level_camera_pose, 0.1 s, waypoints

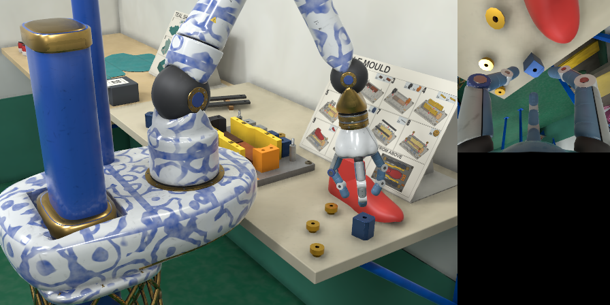R 271 571 1092, 14 98 -12, 79 -19 -59, 54, tips 0 -35 146, 30 18 147, -30 17 147. Base. Camera 1487, -1 40 92, 100 1 0
R568643523514598488579481441054t500500500i500500500m500500500 B500500500

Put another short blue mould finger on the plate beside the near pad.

R568645522515598489577481439055i501500500
